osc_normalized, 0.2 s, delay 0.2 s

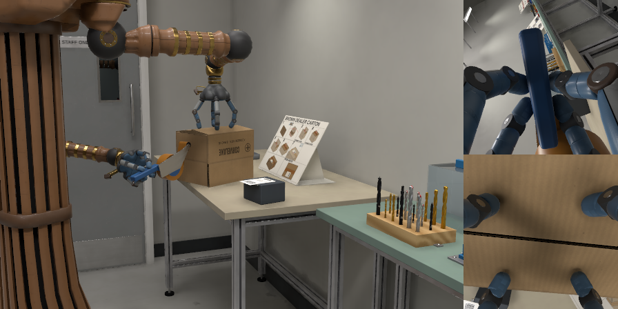R 724 -75 249, 1 0 -100, 78 -63 1, 120, tips 0 -71 179, 70 0 179, 0 69 179, -70 0 179. L 346 -68 89, -15 -98 -8, -36 13 -92, 25, tips 0 23 177, 22 -5 176, 0 -22 177, -22 5 177. Base. Camera -804 -1642 467, 71 68 -16, 69 -72 0

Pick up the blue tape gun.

[0.000, 0.000, 0.000, 0.000, 0.000, 0.000, -0.20, 0.000, 0.000, 0.000, 0.000, 0.000, 0.000, 0.000, 0.000, 0.000, 0.000, 0.000, 0.000, -0.001, 0.003, 0.000, 0.000, 0.000, 0.000, 0.90, 0.000, 0.000, 0.000, 0.000, 0.000, 0.000, 0.000, 0.000, 0.000, 0.000, 0.000, 0.000, 0.000, 0.000, 0.000]
